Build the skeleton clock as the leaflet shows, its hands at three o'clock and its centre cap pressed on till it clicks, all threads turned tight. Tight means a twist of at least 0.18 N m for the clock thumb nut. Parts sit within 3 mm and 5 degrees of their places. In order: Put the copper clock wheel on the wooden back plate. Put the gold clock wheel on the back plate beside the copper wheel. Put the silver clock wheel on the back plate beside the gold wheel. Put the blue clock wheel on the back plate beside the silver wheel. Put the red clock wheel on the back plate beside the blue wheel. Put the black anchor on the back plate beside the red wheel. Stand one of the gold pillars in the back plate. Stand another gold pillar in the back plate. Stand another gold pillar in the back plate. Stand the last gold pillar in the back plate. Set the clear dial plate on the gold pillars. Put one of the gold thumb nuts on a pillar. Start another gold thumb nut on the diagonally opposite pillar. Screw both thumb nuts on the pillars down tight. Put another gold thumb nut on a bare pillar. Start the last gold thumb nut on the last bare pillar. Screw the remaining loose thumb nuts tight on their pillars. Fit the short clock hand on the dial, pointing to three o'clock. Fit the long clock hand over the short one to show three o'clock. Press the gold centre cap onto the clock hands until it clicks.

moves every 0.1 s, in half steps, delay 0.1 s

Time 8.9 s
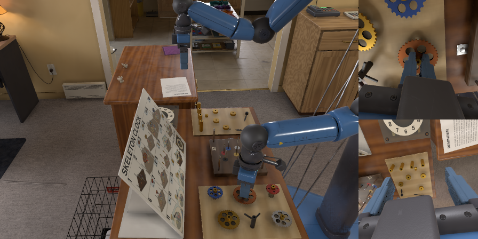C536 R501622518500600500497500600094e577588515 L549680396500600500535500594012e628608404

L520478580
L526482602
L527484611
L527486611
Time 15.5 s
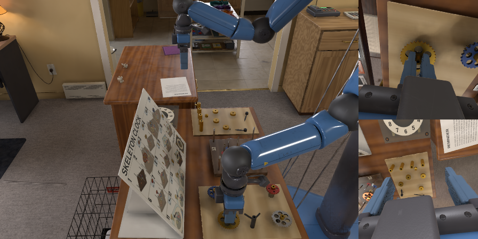C536 R501622518500600500497500600094e577588515 L533682373500600500499500600012e608603396

L502460504500502500500
L506440523500506500500
L512428547500512500500
L520438580500520498500
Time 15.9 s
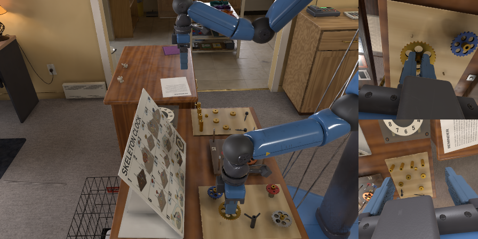C536 R501622518500600500497500600094e577588515 L534672377499600499503501600012e610604397

L526460606500526498500
L529470619502530500500
L528474621502532500500
L528474621500530498500
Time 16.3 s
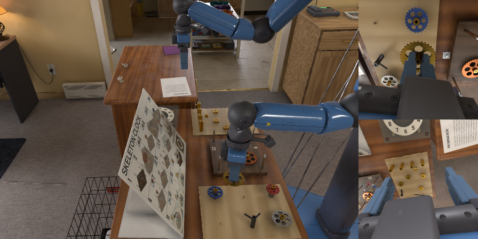C536 R501622519500600500497500600094e577588515 L540662400499600499523501597012e619607404

L528474621500530498500
L529474619502532500500
L529474617502530500500
L527478609502528498500
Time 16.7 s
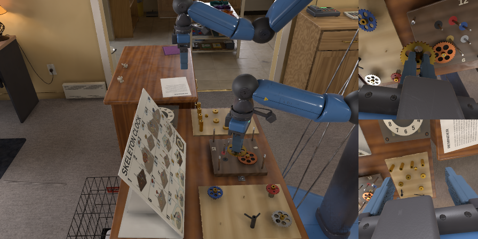C536 R501622518500600500497500600094e577588515 L546657426499600499545501589012e623607408

L523484594502524498500
L513498563502516500500
L508512531
L503512510500502500500
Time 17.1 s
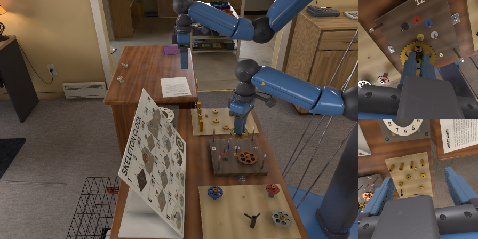C536 R501622519500600500497500600094e577588515 L550655443500600500558500582012e623607412

L500504502500502500500
hold
hold
hold
L500508500
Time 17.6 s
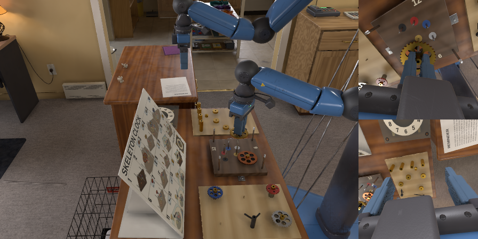C536 R501622518500600500497500600094e577588515 L550656444500600500559500581012e623607412

L500516500
L502520500
L500520500
L500520500
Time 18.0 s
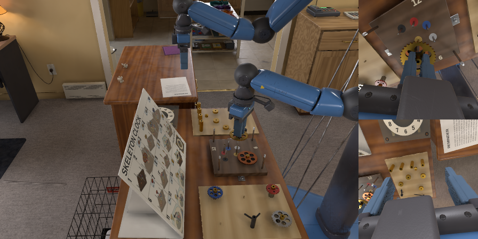C536 R501622518500600500497500600094e578588515 L550659444500600500559500581012e623607412

L500520500
L500520500
L500522500
L500526500
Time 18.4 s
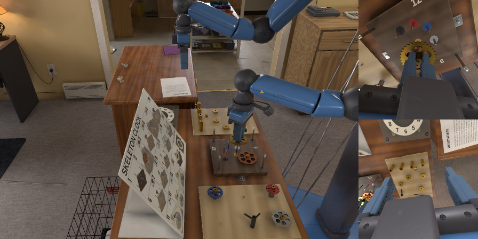C536 R501622518500600500497500600094e577588515 L550664444500600500559500581012e623607412

L500532500
L500540500
L500546500
L500542500
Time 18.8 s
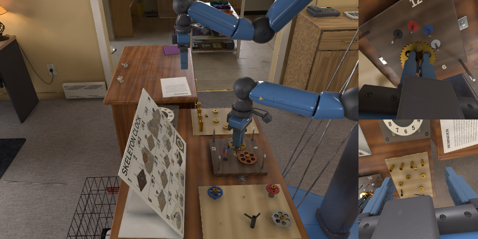C536 R501622518500600500497500600094e577588515 L550671444500600500559500581012e623607412

L500532500
L500518500
hold
hold
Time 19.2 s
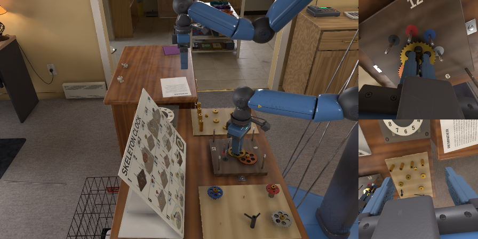C536 R501622518500600500497500600094e577588515 L550679444500600500559500581012e622607412

hold
L500500500500500500510
L500500500500500500508
hold
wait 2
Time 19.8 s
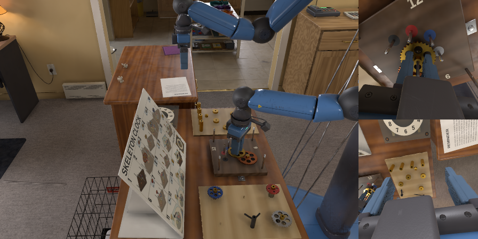C536 R501622518500600500497500600094e577588515 L550679444500600500559500581022e622607412

L502500500
L502492500
L500476500
L500452500
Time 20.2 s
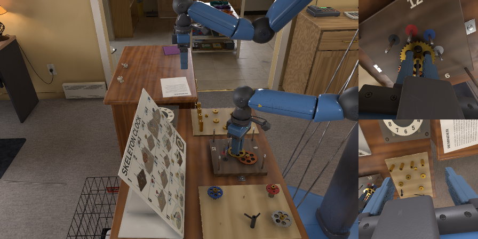C536 R501622518500600500497500600094e577588515 L550678444500600500559500581020e623607412

L500424500
L502418496500498500500
L505434490500496500500
L508462471500488498500
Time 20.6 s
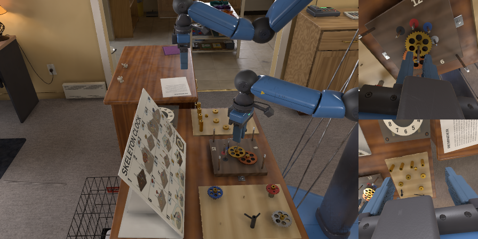C536 R501622519500600500497500600094e577588515 L550662444499600500558500582020e624607412

L517492441500476498500
L527512416500464500503
L532520400500458500500
L535522392498456500500
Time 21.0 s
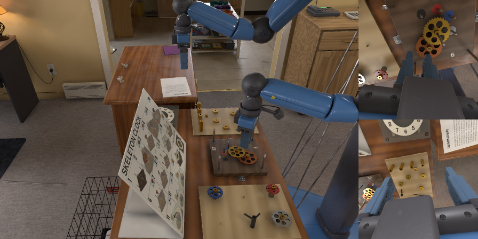C536 R501622519500600500497500600094e577588515 L555661429500600500539500592020e630608408

L535524390498454500500
L535524390500454500500
L533522390498454500500
L533522388498454500503
